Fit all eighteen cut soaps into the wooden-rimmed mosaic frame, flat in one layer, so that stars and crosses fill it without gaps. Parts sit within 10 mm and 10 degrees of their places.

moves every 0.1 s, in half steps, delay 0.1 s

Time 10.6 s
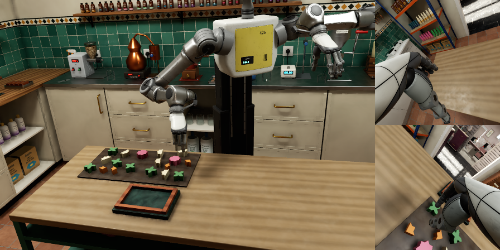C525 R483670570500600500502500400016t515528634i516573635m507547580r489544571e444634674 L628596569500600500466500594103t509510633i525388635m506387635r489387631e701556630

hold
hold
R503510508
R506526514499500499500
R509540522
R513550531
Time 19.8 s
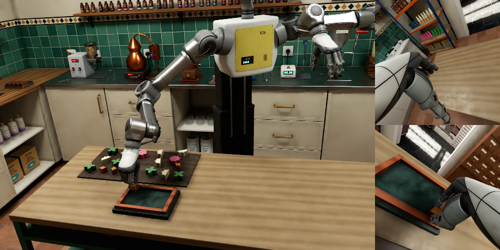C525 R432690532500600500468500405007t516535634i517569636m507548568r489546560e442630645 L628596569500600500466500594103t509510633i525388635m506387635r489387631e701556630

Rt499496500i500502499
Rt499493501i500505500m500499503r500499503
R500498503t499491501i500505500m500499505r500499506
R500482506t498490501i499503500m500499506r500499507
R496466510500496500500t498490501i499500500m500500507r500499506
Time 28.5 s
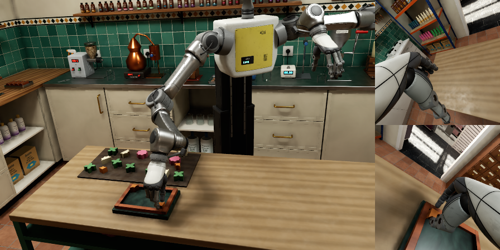C525 R461686499500600500466500406016t515528634i516575635m507547573r489544566e458631612 L628596569500600500466500594103t509510633i525388635m506387635r489387631e701556630

R516470572500534500500i500498500m500500503r500499505
R522480600500550500500m500500502
R524488618503560500500m500500502
R526494625503564500500i500499500m500500502e516548556
R528498626503564500500m500500502
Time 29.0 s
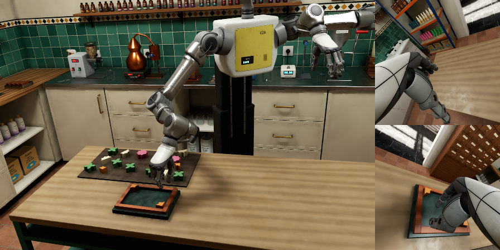C525 R466682526501600498427499432016t515528634i516573635m507547577r489543571e457642629 L628596569500600500466500594103t509510633i525388635m506387635r489387631e701556630

R526500628503564500500m500500502
R526502622504562501500m500500502
R519502588504546501500m500501502
R513504553506528500500
R510504536506520500500e516512504
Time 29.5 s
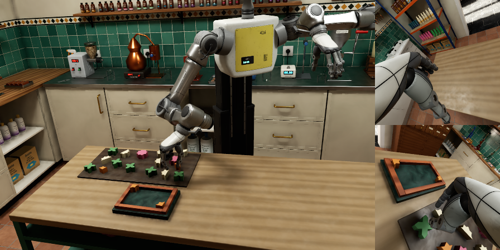C525 R472682553501600499404500472016t515528634i516573635m507547580r489543571e467653641 L628596569500600500466500594103t509510633i525388635m506387635r489387631e701556630

R510502531501518501500e530520506
R510498531500516500500e608564516
R509502538503516500500e637572517
R512510549503522503500e617550518
R514514556500528503500e614538521
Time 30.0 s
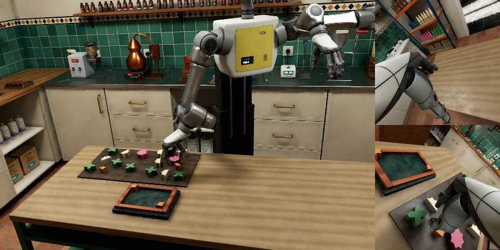C525 R474683562501600499401501490016t515528634i516573635m507547580r489543571e490666647 L628596569500600500466500594103t509510633i525388635m506387635r489387631e701556630

R512518558501528501500e600528522
R510518545503522503500e561514516
R505514527501514501500e529506510
R502508513
hold
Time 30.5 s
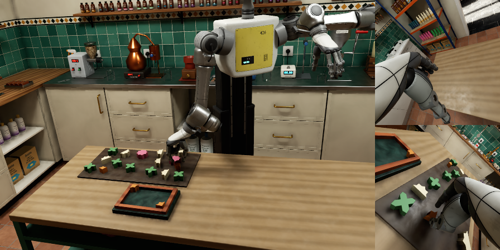C525 R476687572501600499400501506016t515528634i516573635m507547580r489543571e505670652 L628596569500600500466500594103t509510633i525388635m506387635r489387631e701556630

hold
hold
R499508501
R499516501
R499522501
R500524503
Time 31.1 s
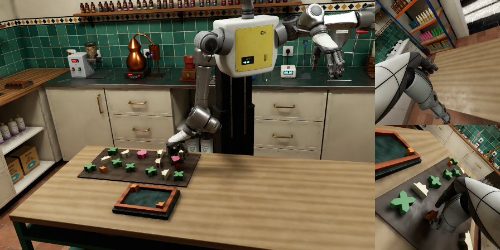C525 R476690572501600500400501506016t515528634i516573635m507547580r489543571e505670653 L628596569500600500466500594103t509510633i525388635m506387635r489387631e701556630

R500516503
hold
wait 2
Rt500502500i500497500
Rt501504500i500496500
Ri500496500
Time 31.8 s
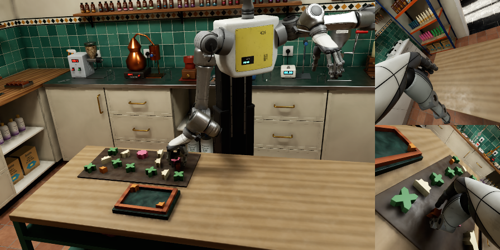C525 R475693572501600500400501506014t515529634i516572635m507547580r489543571e506670654 L628596569500600500466500594103t509510633i525388635m506387635r489387631e701556630

Rt500503500i500495500
Rt500503500i500495500
Ri500495500
Rt501503500i501495500
Rt500501500i501497499
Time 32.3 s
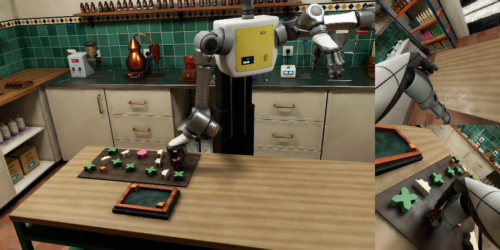C525 R475693572501600500400501506008t516533634i517566636m507547580r489543571e506670654 L628596569500600500466500594103t509510633i525388635m506387635r489387631e701556630

Rt500507498i501492497m500500498r500501498
Rt501513496i502488495m500500496r500500497
R500490503t501514496i502488496r500500497
R500472503t501514496i502488496m500500497r500500497
R498458490500502500500t501514496m500500497r500500497
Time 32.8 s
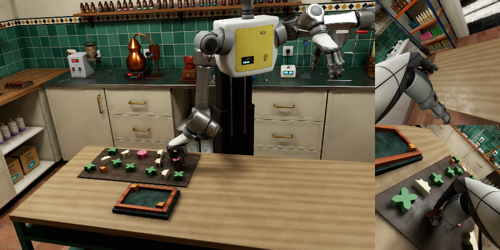C525 R475691572501600500400501506006t516534634i517564635m507548577r489543568e506670653 L628596569500600500466500594103t509510633i525388635m506387635r489387631e701556630

R496450472501504501500t501513496m500500497r500500497e527496438
R491454445501508501500t501513496m500500497r500501497e543490409
R488468413500512500500t501513496m500500497r500501497e528478387
R484480393500516500500t501513496m500500497r500501497
R481488388500516500500t501513496i502487496m500500497r500501497
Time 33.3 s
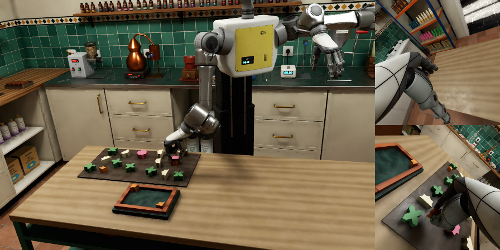C525 R473681556501600500401501514006t516534634i517564635m507548572r489544563e511666628 L628596569500600500466500594103t509510633i525388635m506387635r489387631e701556630

R481494390499516501500e512450386
R482498396499516501500t501513497m500500497r500501499e534444390
R486502409499512501500t501513497m500501498r500502499e543442401
R491504424497510503500t501513496m500501498e536446419
R494506445497508503500e518458443
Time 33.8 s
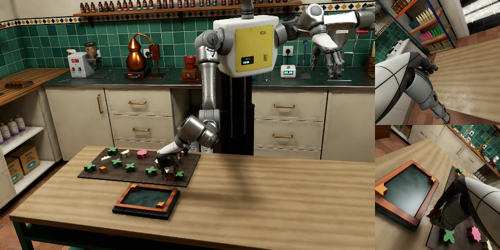C525 R468681528501600501404501528006t516534634i517564635m507548568r489546560e518651600 L628596569500600500466500594103t509510633i525388635m506387635r489387631e701556630

R494506465
R495504482497502500500
R500500494
hold
R503498503499500501500
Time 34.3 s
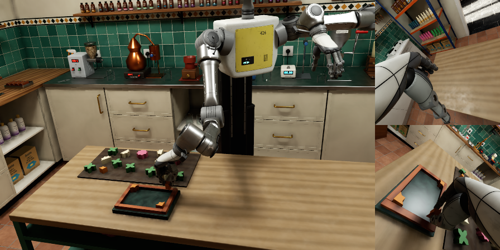C525 R467683521501600500405501531006t516534634i517565635m507549568r489547560e518647595 L628596569500600500466500594103t509510633i525388635m506387635r489387631e701556630

hold
R500498503
R500500503
R499504504500502500500
R499508504
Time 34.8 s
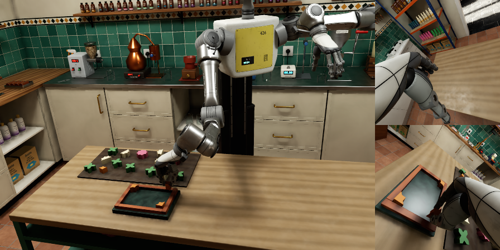C525 R467683521500600500405500531006t516534634i517565635m507549568r489547560e518647595 L628596569500600500466500594103t509510633i525388635m506387635r489387631e701556630

R500510503
R501512501
R503512503
R502512504
R502510504
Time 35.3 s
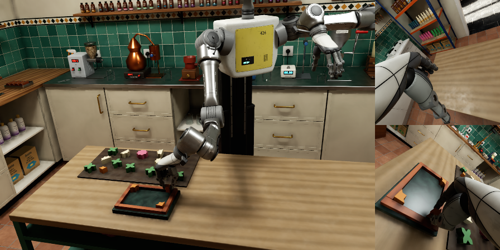C525 R467687521500600500405500532006t516534634i517565635m507549568r489547560e518648596 L628596569500600500466500594103t509510633i525388635m506387635r489387631e701556630

R504510504
R504510504
R503506503
R503502503
hold
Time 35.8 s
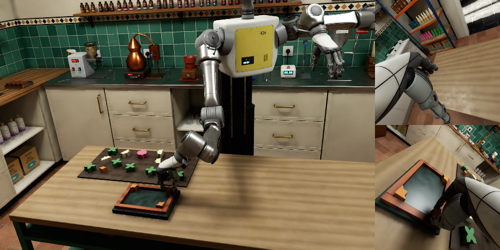C525 R468690521500600500405500532006t516534634i517565635m507549568r489547560e519648596 L628596569500600500466500594103t509510633i525388635m506387635r489387631e701556630

hold
Rt501506498i501493498
Rt500499500i500499500
Ri500501500
Rt500499500
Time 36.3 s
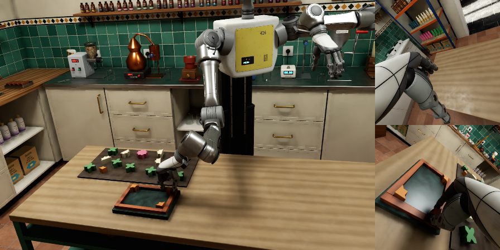C525 R468690521500600500405500532007t516534633i517567636m507549568r489547560e519648597 L628596569500600500466500594103t509510633i525388635m506387635r489387631e701556630

Rt500498500i500500499
Ri500500499
Rt499493501i500504500m500500501
R500496503t498491501i499506500m500501504r500498505
R499480504500498500500t498490501i499506500m500498507
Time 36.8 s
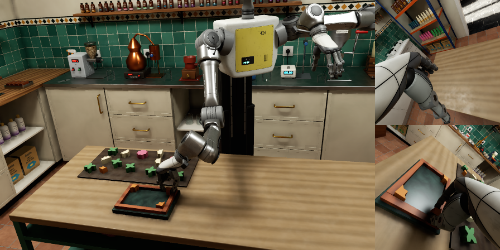C525 R468690521501600500405500532013t515531633i517571636m507549569r489547561e519648597 L628596569500600500466500594103t509510633i525388635m506387635r489387631e701556630

R493464507500494500500t499491501i500503500m499498509r500499506
R478464518499478501500t500499500i500499500m499499505r500499506
R462474530499462501500t500503500i500499500m499501504r500499505
R448482542500448500500m500500502r500498504
R435486549500438500500m500500502
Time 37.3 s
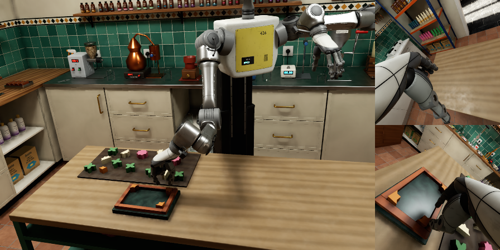C525 R460683527500600500400500505017t515527634i516574636m506548578r489544570e513655606 L628596569500600500466500594103t509510633i525388635m506387635r489387631e701556630

R431490551500434500500m500500502
R433494549500434500500t500501500m500500502r500500501e427530585
R433496549499434499500
R431498551499432499500
R431496551497432500500
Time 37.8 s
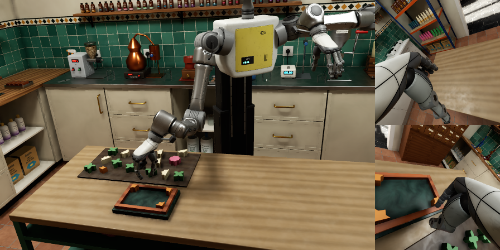C525 R441682540500600501417501444016t515528634i516574635m507547580r489543571e493663630 L628596569500600500466500594103t509510633i525388635m506387635r489387631e701556630

R431496551499434499500
R431496551499434499500
R433498549497434497500
R431498551497434497500
R431496551499434499500
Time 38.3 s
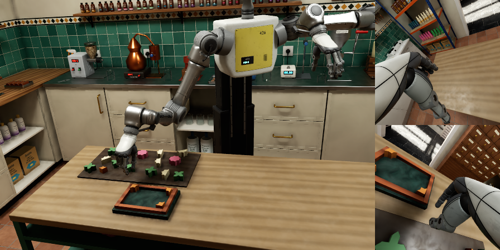C525 R422682553499600501467501406016t515528634i516574635m507547580r489543571e467656651 L628596569500600500466500594103t509510633i525388635m506387635r489387631e701556630

R431496551499434499500
R431498551498434496500
R431500551498434496500
R431502551499436499500e437432488
R434504548499438499500
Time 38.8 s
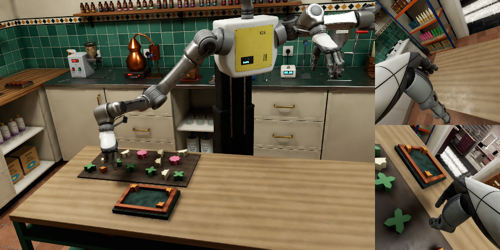C525 R404683566499600500530501405016t515528634i516574635m507547580r489543571e445637659 L628596569500600500466500594103t509510633i525388635m506387635r489387631e701556630

R439506542500442497500
R449508537501450499500
R460510531500460500500
R473512524500472500500
R482510516500482500500
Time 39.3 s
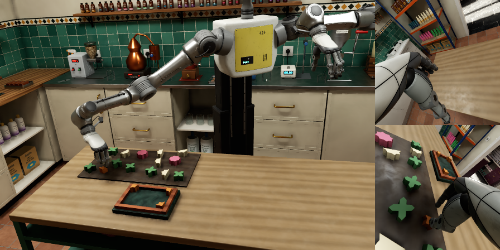C525 R391687575501600499567499426016t515528634i516574635m507547580r489543571e437623646 L628596569500600500466500594103t509510633i525388635m506387635r489387631e701556630

R492504509501490501500
hold
R502496504
hold
hold
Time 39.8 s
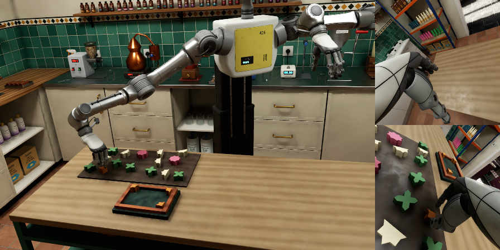C525 R389687576500600500570500429016t515528634i516574635m507547580r489543571e436621642 L628596569500600500466500594103t509510633i525388635m506387635r489387631e701556630

hold
R503506503
R503516503
R503522503
R503522503
R502514504
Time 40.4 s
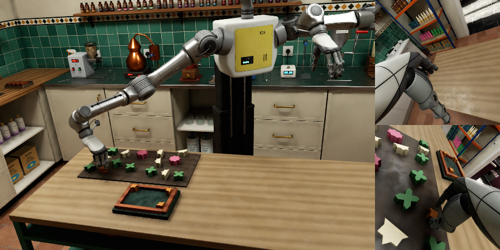C525 R390692576501600500570500429016t515528634i516574635m507547580r489543571e437621640 L628596569500600500466500594103t509510633i525388635m506387635r489387631e701556630

hold
hold
hold
hold
Rt501503500i500496500
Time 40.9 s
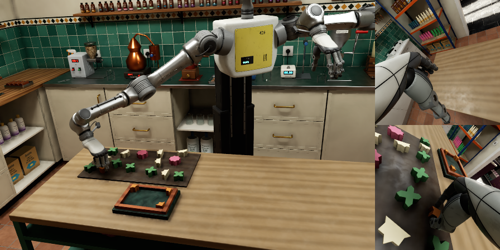C525 R389693576500600500570500429016t515528634i516574635m507547580r489543571e437621639 L628596569500600500466500594103t509510633i525388635m506387635r489387631e701556630

Rt501504500i500495500
Rt501504500i500495500
Rt500504500i500494500
Ri500495500
Rt501503500i501494500
Rt500501500i500497499
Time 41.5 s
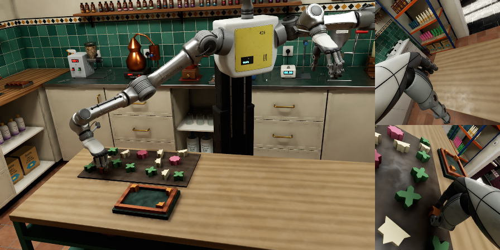C525 R390693576500600500570500429007t516533634i516567636m507547580r489543571e438621639 L628596569500600500466500594103t509510633i525388635m506387635r489387631e701556630

Rt500507498i501492497m500500499r500500498
Rt501512496i502488495m500500496r500500497
Rt501515495i502487495r500500497
R503486503t501515496r500500497
R503468503t501514496i502488496m500500497r500500497
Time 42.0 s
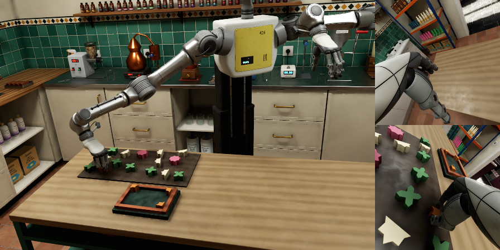C525 R390693576500600500570500429005t516534634i517564635m507547577r489543569e437621640 L628596569500600500466500594103t509510633i525388635m506387635r489387631e701556630

R509456490500506500500t501514496m500500497r500500497
R521450468500518500500t501514496m500500497r500500497
R537456436500532500500t501514496m500500497r500501497
R553468407499544499500t501514496m500500497r500501497
R562482391499552499500t501514496m500500497r500501497
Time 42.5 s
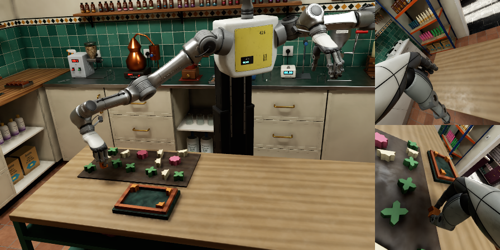C525 R395682565500600501557501418005t516534634i517564635m507548572r489544564e439626645 L628596569500600500466500594103t509510633i525388635m506387635r489387631e701556631

R565490383499554501500t501514496m500500497
R565496383499556501500t501514496m500500497r500501498
R565496386497556500500t501514496m500501498e554544438
R563498387496554502500t501514496m500501498r500502499e562540427
R562500391497552503500e566530417
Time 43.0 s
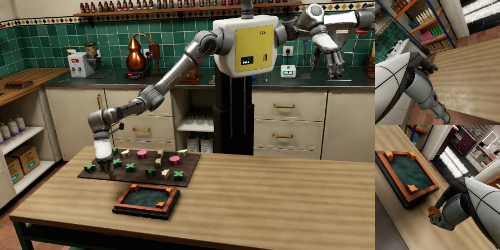C525 R412681533501600501508501400006t516534634i517564635m507548568r489545561e452637631 L628596569500600500466500594103t509510633i525388635m506387635r489387631e701556630

R556502404499546501500
R546504420499538501500
R534506442499528504500
R523506464499518504500
R513506482499510501500
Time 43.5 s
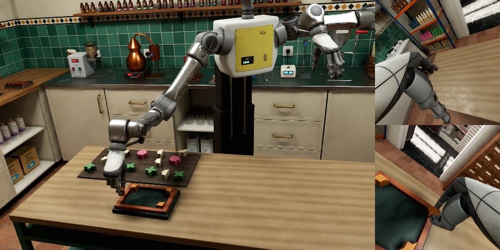C525 R424682511501600500472500404006t516534634i517565635m507549567r489547560e465640615 L628596569500600500466500594103t509510633i525388635m506387635r489387631e701556630

R505502494
hold
hold
R502502504501502501500
R500506506500504500500
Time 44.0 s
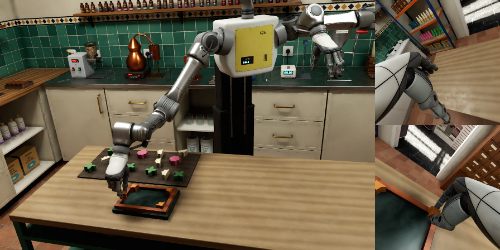C525 R425683509500600500469500405006t516534634i517565635m507549567r489547560e466640614 L628596569500600500466500594103t509510633i525388635m506387635r489387631e701556630

R499510504
R500512503
R503512503
R503512503
R500512503
